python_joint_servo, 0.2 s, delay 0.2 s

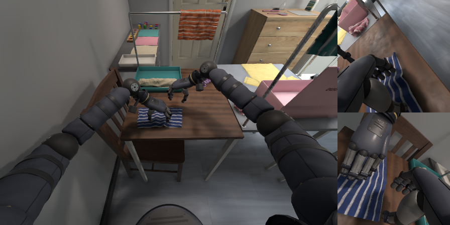R joints 64 26 -56 66 88 -66 -44, 648 -86 871, 3 10 -99, 32 94 10, 51, tips 15 13 124, 21 79 125, 4 80 125, -13 80 121, -27 82 109. L joints 56 19 -56 76 82 -77 -51, 553 14 821, 0 0 -100, 7 100 0, 69, tips 15 -5 125, 21 -89 126, 4 -88 126, -13 -86 121, -27 -87 109. Torso joints 637. Base. Head -4 48. Camera 129 -5 1347, 67 -5 -74, -7 -100 0
right.servo_j([1.123, 0.448, -0.983, 1.153, 1.544, -1.158, -0.764])
right.gripper.move(0.051)
right.move_thumb(0.015, 0.013, 0.124)
right.move_index(0.021, 0.079, 0.125)
right.move_middle(0.004, 0.080, 0.125)
right.move_ring(-0.013, 0.080, 0.121)
right.move_little(-0.027, 0.082, 0.109)
left.servo_j([0.985, 0.328, -0.969, 1.318, 1.425, -1.342, -0.896])
left.gripper.move(0.069)
left.move_thumb(0.015, -0.005, 0.125)
left.move_index(0.021, -0.089, 0.126)
left.move_middle(0.004, -0.088, 0.126)
left.move_ring(-0.013, -0.086, 0.121)
left.move_little(-0.027, -0.087, 0.109)
torso.move(0.637)
base.move(0.000, 0.000, 0.000)
head.move(-0.071, 0.838)

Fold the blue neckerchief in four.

right.servo_j([1.169, 0.315, -1.056, 0.996, 1.566, -1.179, -0.884])
right.move_thumb(0.015, 0.014, 0.124)
right.move_ring(-0.013, 0.079, 0.121)
left.servo_j([0.982, 0.330, -0.969, 1.318, 1.426, -1.342, -0.898])
left.gripper.move(0.059)
left.move_thumb(0.015, -0.010, 0.125)
left.move_index(0.021, -0.085, 0.126)
left.move_middle(0.004, -0.083, 0.126)
left.move_ring(-0.013, -0.083, 0.121)
left.move_little(-0.027, -0.085, 0.109)
torso.move(0.636)
